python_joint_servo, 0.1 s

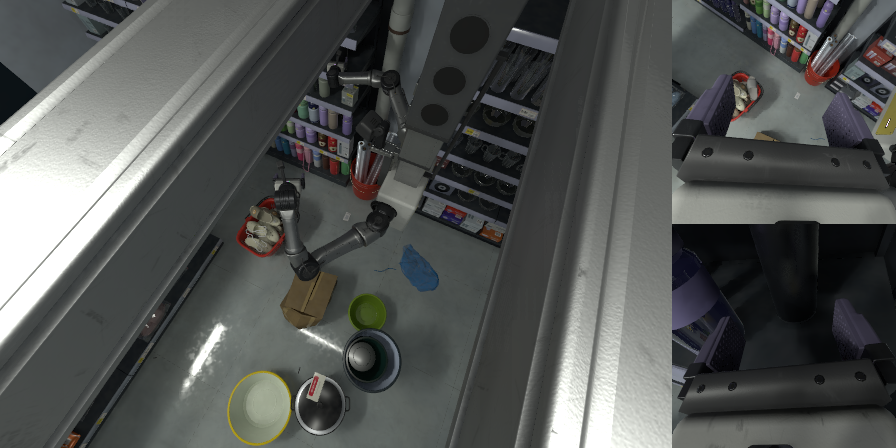R joints 114 51 -128 71 -154 84 102, 654 -628 1311, 31 -95 -11, -95 -31 0, 94. L joints 91 60 -32 105 -63 89 -4, 425 294 1510, 41 -73 -55, -88 -47 -3, 94. Torso joints 442. Base. Camera -8 765 2518, 16 -34 -92, -90 -44 0
right.servo_j([1.997, 0.882, -2.237, 1.239, -2.681, 1.464, 1.773])
right.gripper.move(0.094)
left.servo_j([1.584, 1.055, -0.552, 1.839, -1.107, 1.551, -0.066])
left.gripper.move(0.094)
torso.move(0.442)
base.move(0.000, 0.000, 0.000)

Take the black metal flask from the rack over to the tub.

right.servo_j([1.992, 0.893, -2.238, 1.204, -2.688, 1.441, 1.758])
